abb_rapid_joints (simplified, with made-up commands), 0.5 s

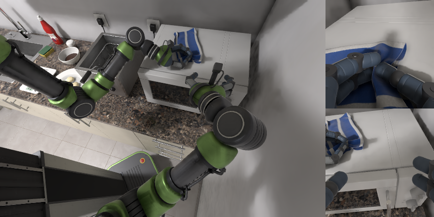R joints -6 11 119 68 -97 58, 569 6 1287, 64 61 -47, 69 -72 0, 79, tips 0 -49 145, 12 48 146, -12 47 146. L joints 15 1 112 58 -85 27, 622 207 1196, 92 -22 -33, -32 -89 -31, 0, tips 0 4 139, 12 -7 143, -12 -13 145. Torso joints 824. Camera 320 -214 1669, 15 46 -87, 88 -46 -9
T_ROB_R: MoveAbsJ [-5.9,10.7,118.7,68.2,-96.8,58.2], v10, fine, tool0;
T_ROB_R: g_MoveTo 79.0;
T_ROB_R: Set_thumb [0.0,-48.6,145.3];
T_ROB_R: Set_index [11.5,47.5,146.5];
T_ROB_R: Set_middle [-11.5,47.5,146.4];
T_ROB_L: MoveAbsJ [15.4,0.7,112.4,58.2,-85.2,26.8], v10, fine, tool0;
T_ROB_L: g_MoveTo 0.0;
T_ROB_L: Set_thumb [0.0,4.1,139.4];
T_ROB_L: Set_index [11.5,-7.4,142.8];
T_ROB_L: Set_middle [-11.5,-13.5,144.5];
Set_torso [823.5];

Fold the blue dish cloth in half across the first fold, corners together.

T_ROB_R: MoveAbsJ [-5.9,10.7,118.8,68.2,-96.8,58.3], v10, fine, tool0;
T_ROB_R: g_MoveTo 79.7;
T_ROB_R: Set_thumb [0.0,-48.9,145.3];
T_ROB_R: Set_index [11.5,47.9,146.5];
T_ROB_R: Set_middle [-11.5,47.0,146.3];
T_ROB_L: MoveAbsJ [16.2,1.3,112.9,58.1,-86.6,28.4], v20, fine, tool0;
T_ROB_L: g_MoveTo 0.3;
T_ROB_L: Set_thumb [0.0,-0.5,138.7];
T_ROB_L: Set_index [11.5,-2.6,142.1];
T_ROB_L: Set_middle [-11.5,-1.9,141.9];
